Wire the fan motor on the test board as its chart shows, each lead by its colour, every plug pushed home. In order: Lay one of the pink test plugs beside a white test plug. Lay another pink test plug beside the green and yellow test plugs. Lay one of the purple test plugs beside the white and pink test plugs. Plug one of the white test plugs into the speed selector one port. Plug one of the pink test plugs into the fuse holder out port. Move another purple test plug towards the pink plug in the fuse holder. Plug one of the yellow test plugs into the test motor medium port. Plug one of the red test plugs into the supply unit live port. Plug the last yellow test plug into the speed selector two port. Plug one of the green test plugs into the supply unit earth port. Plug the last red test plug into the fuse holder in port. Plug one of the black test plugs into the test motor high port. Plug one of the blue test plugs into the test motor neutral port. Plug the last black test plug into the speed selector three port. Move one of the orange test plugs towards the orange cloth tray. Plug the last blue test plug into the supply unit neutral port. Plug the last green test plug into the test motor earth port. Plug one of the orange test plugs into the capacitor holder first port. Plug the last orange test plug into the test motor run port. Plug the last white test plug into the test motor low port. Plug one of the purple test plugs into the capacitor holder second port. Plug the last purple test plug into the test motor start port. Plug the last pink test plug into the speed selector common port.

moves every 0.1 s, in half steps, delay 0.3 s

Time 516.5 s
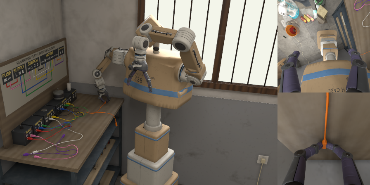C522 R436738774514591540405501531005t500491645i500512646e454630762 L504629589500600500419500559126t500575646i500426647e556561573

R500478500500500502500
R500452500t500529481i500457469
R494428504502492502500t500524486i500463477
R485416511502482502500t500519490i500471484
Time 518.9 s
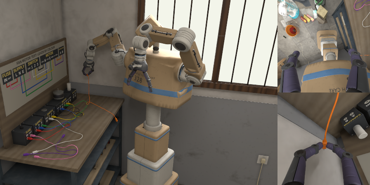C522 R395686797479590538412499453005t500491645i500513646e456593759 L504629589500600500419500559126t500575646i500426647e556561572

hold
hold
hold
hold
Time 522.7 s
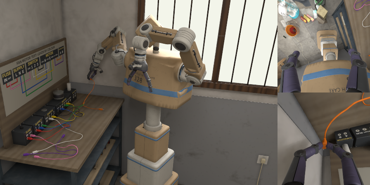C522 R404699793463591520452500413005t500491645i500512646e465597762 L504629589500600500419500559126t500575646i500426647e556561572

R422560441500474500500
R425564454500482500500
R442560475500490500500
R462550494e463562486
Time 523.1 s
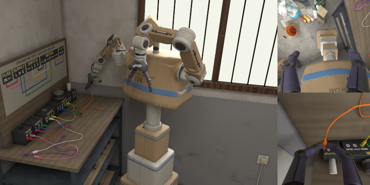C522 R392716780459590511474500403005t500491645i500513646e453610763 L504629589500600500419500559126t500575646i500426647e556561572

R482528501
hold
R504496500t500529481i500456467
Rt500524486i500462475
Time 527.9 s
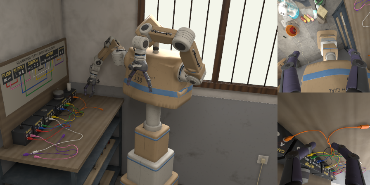C522 R405719760481592467587500451040t500471646i500528647e449608761 L504629589500600500419500559126t500575646i500426647e556561572

R552500461506408500500e446476467
R556500461504406502500
R558502458504406504500
R554508461504412504500
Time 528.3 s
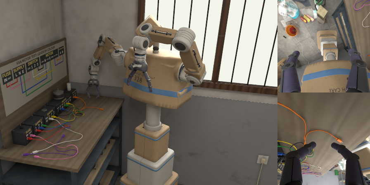C522 R416720752506594467598500519040t500471646i500528647e437602755 L504629589500600500419500559126t500575646i500426647e556561572

R542522469502432502500
R529532482502458502500
R515522491500480502500
hold
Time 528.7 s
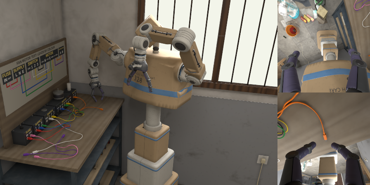C522 R428722743523595480564501577040t500471646i500528647e427600748 L504629589500600500419500559126t500575646i500426647e556561572

R502498500500500500500
hold
R502498500t500506500i500495500
R502514500
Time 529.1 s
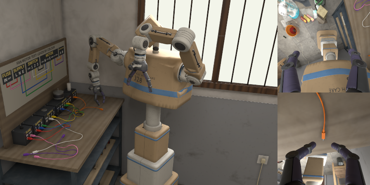C522 R431726742524596484553501585040t500471646i500528647e425602746 L504629589500600500419500559126t500575646i500426647e556561572

R500530500502500500500t500506500i500495500
R498536500t500506500i500495500
R500536500t500506500i500495500
R502532500t500506500i500495500
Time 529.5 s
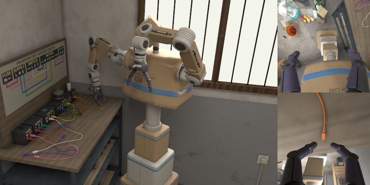C522 R431729741525596484553501585031t500476646i500524646e423606746 L504629589500600500419500559126t500575646i500426647e556561572

R504524502t500506500i500495500
R504514502t500506500i500495500
R504506500t500506500i500495500e487510485
Rt500505500i500495500e489504489
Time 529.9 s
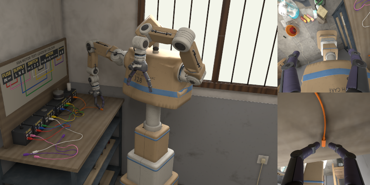C522 R430737741525596485553500585018t500484646i500518647e419613743 L504629589500600500419500559126t500575646i500426647e556561572

Rt500501500i500499500
Rt500513493i500481491
Rt500525485i500464478
Rt500533478i500454466
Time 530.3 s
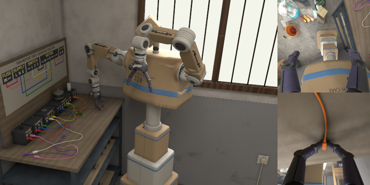C522 R430738741525596485553500585010t500489647i500515647e417614741 L504629589500600500419500559126t500575646i500426647e556561572

Rt500531479
hold
Rt500528482i500457470
R502494500t500523487i500464478
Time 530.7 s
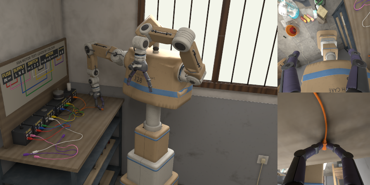C522 R430738741525596485553500585005t500492645i500513646e417615741 L504629589500600500419500559126t500575646i500426647e556561572

R502472502t500517491i500471484
R502448502500504500500t500513494i500477489
R498432504500530500500
R488428507500560500500
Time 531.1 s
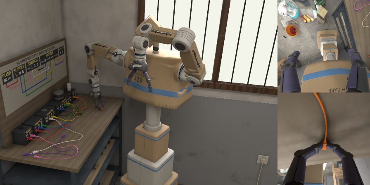C522 R430737741525596485553500585005t500491645i500513646e418612742 L504629589500600500419500559126t500575646i500426647e556561572

R475442512498576500500t500518490i500472485
R463460516498584500500t500521488i500468481
R457478521498586500500t500521489i500469483
R453488521498586500500t500516492i500475487
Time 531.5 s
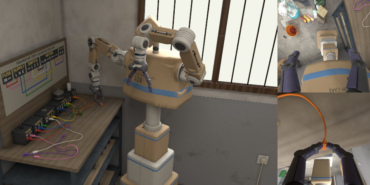C522 R428724742519596479576499565006t500490645i500513646e427599747 L504629589500600500419500559126t500575646i500426647e556561572

R451494521500586500500e546510531
R453496519500586500500t500519490i500470484
R453496519500588500500t500523487i500466479
R451496519500588500500t500526485i500462475
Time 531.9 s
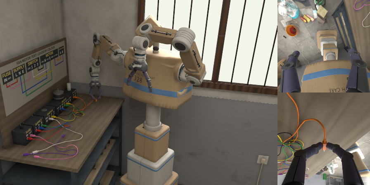C522 R417720746502596471600500506006t500491645i500513646e436599753 L504629589500600500419500559126t500575646i500426647e556561572

R449496517500586502500t500528482i500458471
R451498517500586502500t500531479i500455466
R451496517500584502500
R449496517500586500500t500530480
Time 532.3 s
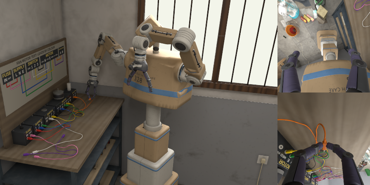C522 R405720751484596475582499443005t500491645i500513646e443602758 L504629589500600500419500559126t500575646i500426647e556561572

R449498515500586500500
R447502513502582502500
R441514518502572500500
R435528520500556500500
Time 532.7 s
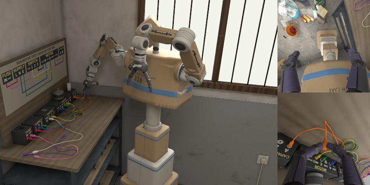C522 R393720755472596490531499405005t500492645i500513646e444605759 L504629589500600500419500559126t500575646i500426647e556561572

R447540515500532502500
R468542508500512500500
R486524503500502500500
hold
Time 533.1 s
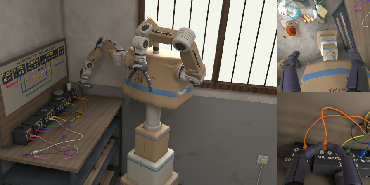C522 R379725759471595505483500402005t500492645i500513646e434614755 L504629589500600500419500559126t500575646i500426647e556561572

Rt500528482i500457469
Rt500523487i500464477
Rt500517491i500471484
R500498500t500513494i500477489
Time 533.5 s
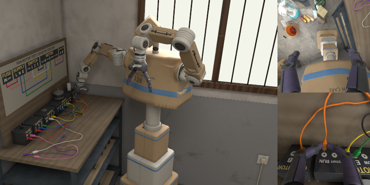C522 R376730760471595506480500402005t500492645i500513646e431617753 L504629589500600500419500559126t500575646i500426647e556561572

R492496500500500498500
R484494501500500496500
R478494503
R476496505
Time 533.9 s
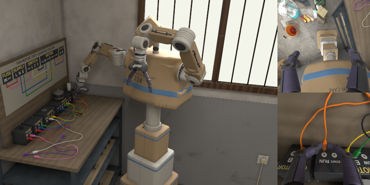C522 R376730760471596506480500402006t500491645i500513646e430618752 L504629589500600500419500559126t500575646i500426647e556561572

R482496505
R488496503t500516492i500474487
R490498501t500520490i500470483
R488498501t500523487i500466479
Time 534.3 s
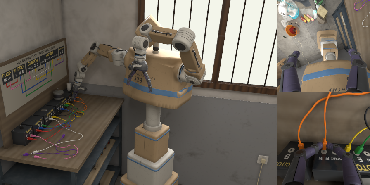C522 R371730761473596506481500402006t500490645i500513646e426619750 L504629589500600500419500559126t500575646i500426647e556561572

R486498501500502502500t500526485i500462475
R482498501t500528482i500459471
R478498501t500531480i500455467
R474498502t500531479i500456468
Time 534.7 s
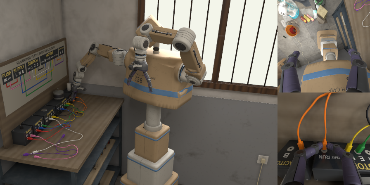C522 R370730761474596506480500402005t500491645i500513646e425620749 L504629589500600500419500559126t500575646i500426647e556561573

R476498501
hold
hold
hold
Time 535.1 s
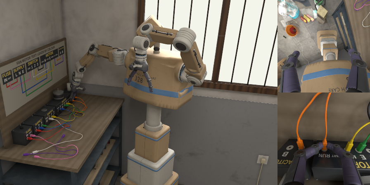C522 R369730761474596506480500402005t500492644i500513645e423620747 L505629589500600500419500559126t500575646i500426647e556561573

R496498500
R508498500
R508498500
hold
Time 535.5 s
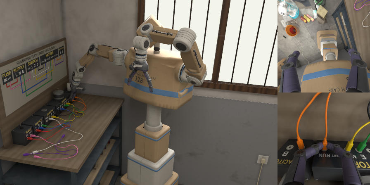C522 R369730761473596506480500402005t500492644i500513645e424620748 L505629589500600500419500559126t500575646i500426647e556561573

hold
hold
R506496500t500528482i500458471
Rt500523486i500464478
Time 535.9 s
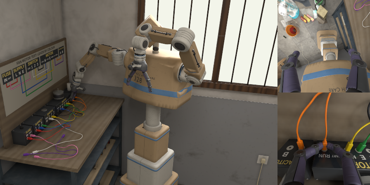C522 R369730761473596506480500402005t500492644i500513645e425619749 L504629589500600500419500559126t500575646i500426647e556561573

Rt500512494i500480491
Rt500501500i500499500
Rt500498500i500502500
R506496500t500497500i500503500
R512484499498500500500t500488500i500509500
R522460497t500482500i500516500
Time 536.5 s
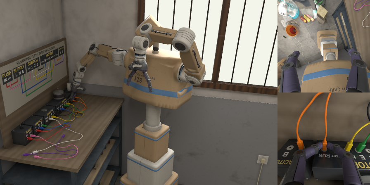C522 R369730761473596506480500402009t500489645i500515646e426619749 L504629589500600500419500559126t500575646i500426647e556561572

R548444491500492500500t500486500i500511500
R575442487500478500500t500493500i500505500
R593456482500462500500t500498501
R603476480500444500500
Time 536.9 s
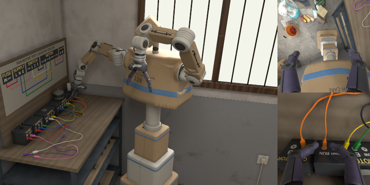C522 R375723760473596505482500402038t500473645i500528646e432613754 L504629589500600500419500559126t500575646i500426647e556561572

R593492482498444500500
R577496485498456500500e545484513
R552498491498474500500
R526498496498488500500
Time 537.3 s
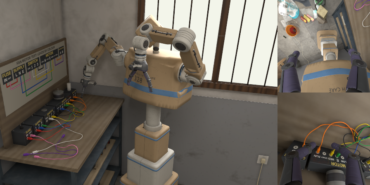C522 R395717756472596495518500402040t500471646i500528646e446602759 L504629589500600500419500559126t500575646i500426647e556561572

hold
hold
hold
B503500505
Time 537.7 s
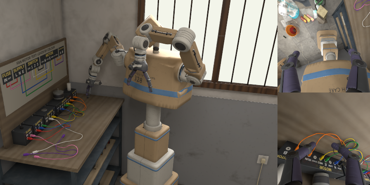C522 R402717754473596491530500405040t500471646i500528646e450601760 L504629589500600500419500559126t500575646i500426647e556561572

B510499519
B519498536
B525497547
B526497549
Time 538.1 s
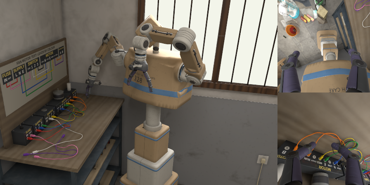C522 R398717750473596490532499405040t500471646i500528646e447601757 L505629588500600500418500557126t500575646i500426647e557561572

B521497540
B512498523
hold
hold
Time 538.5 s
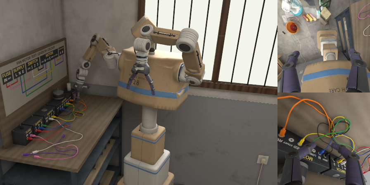C522 R379717722475596487545500410040t500471646i500528646e427601737 L506629575500600500411500545126t500575646i500426647e561561568

hold
hold
hold
hold
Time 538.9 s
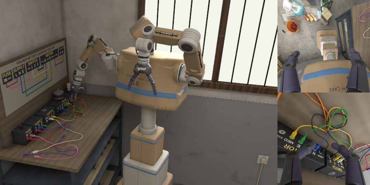C522 R378717721475596486546499411040t500471646i500528646e425601735 L508629576500600500410500544126t500575646i500426647e562561568

hold
hold
hold
R502498496
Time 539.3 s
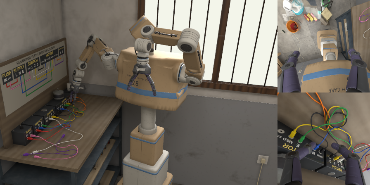C522 R378717720475596487546499411040t500471646i500528646e425601735 L507629575500600500410500544126t500575646i500426647e561561568

R497498473
R492498447
R485498420500498502500
R483500401500496504500
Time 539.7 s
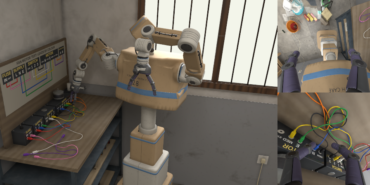C522 R378717718475596487546499411040t500471646i500528646e424601734 L507629576500600500410500544126t500575646i500426647e561561568

R482500391500496504500
R482498391498496504500
R482498391498496504500e448530464
R482500395498496504500e450534462
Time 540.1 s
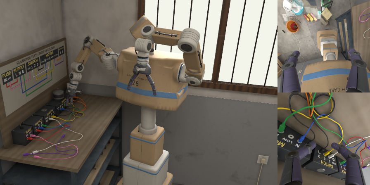C522 R373718698473595486548500412040t500471646i500528646e415604729 L507629575500600500410500544126t500575646i500426647e561561568

R482500395498496504500e447538454
R482500393498496504500
R480498393498496504500
R482500393498496504500
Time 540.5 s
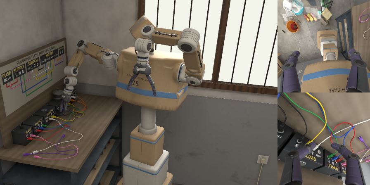C522 R369718674472594484550500414040t500471646i500528646e404611721 L507629575500600500410500544126t500575646i500426647e561561568

R482500391498496504500
R482498393498496504500
R482498391498494504500
R482498395498496504500
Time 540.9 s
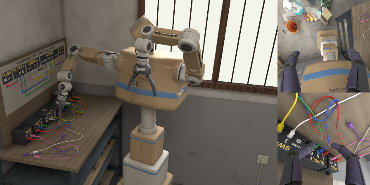C522 R364719650470593481553500415040t500471646i500528646e393618706 L507629575500600500410500544126t500575646i500426647e562561568

R482498393498496504500
R482498391498496504500
R482498393497496506500
R482500393497496506500e495518401
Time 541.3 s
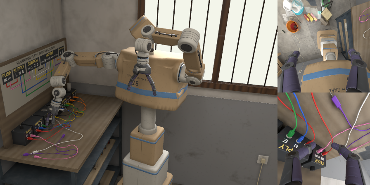C522 R359720626469592478556500417040t500471646i500528646e386625687 L507629575500600500410500544126t500575646i500426647e562561568

R482502393498496504500
R483504399498496504500
R490520428
R495530459
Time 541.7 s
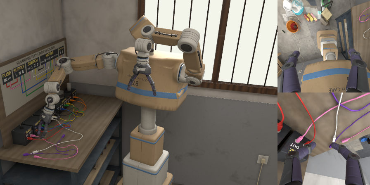C522 R354721601467591476559500419040t500471646i500528646e385629666 L507629575500600500410500544126t500575646i500426647e562561568

R499520488
hold
R504498502
hold
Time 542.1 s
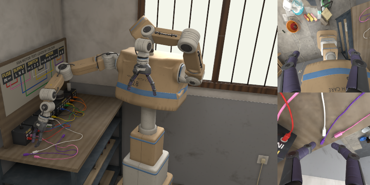C522 R352726590466591475559500419040t500471646i500528646e388634654 L507629575500600500410500544126t500575646i500426647e562561568

R504500502t500505500i500495500
R501512510i500491500
R500522518500502502500t500505500i500496500
R500526516t500505500i500496500
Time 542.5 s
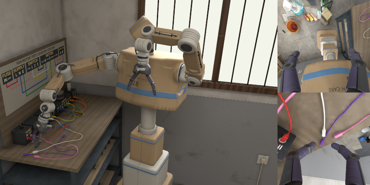C522 R352726590466591475559500420038t500472646i500527646e388634654 L507629575500600500410500544126t500575646i500426647e562561568

R501524508t500504499i500496499
R502520502t500514495i500479493
R504516500t500505499i500494499
R506512497t500513496i500484494
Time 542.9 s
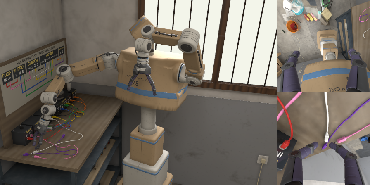C522 R351732593465590475559500419025t500479646i500520646e389637654 L507629575500600500410500544126t500575646i500426647e562561568

R511508493500500500500t500494503i500509504
R509508493
R506510497
R508512499i500513505
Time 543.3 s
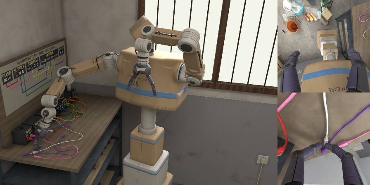C522 R352736592466591475559500419001t500490643i500507642e390639652 L507629575500600500410500544126t500575646i500426647e562561568

Ri500516506
R506510503i500519507
Ri500522508
R506510503t500506500i500511508
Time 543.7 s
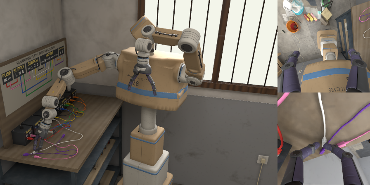C522 R352737591465590475558500419009t500481646i500507641e390640651 L507629575500600500410500544126t500575646i500426647e561561568

R508516503502498498500i500507506
R508524503t500506500i500506506
Rt500506500i500506506
R505522511t500501500
Rt500501499i500507507
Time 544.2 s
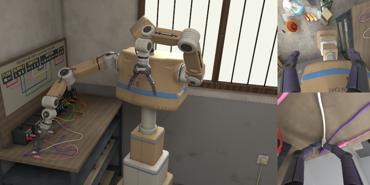C522 R353737590465590474559500419002t500486646i500504640e391641651 L507629575500600500410500544126t500575646i500426647e561561568

hold
R505522511504500496500i500507507
hold
Rt500508497i500505504
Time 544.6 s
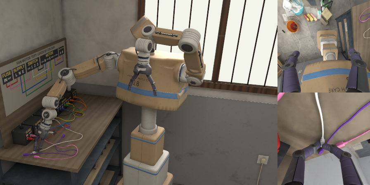C522 R353737590465590474559500419001t500484647i500502640e391641651 L508629575500600500410500544126t500575646i500426647e561561568

Ri500505504
hold
R505520511
hold
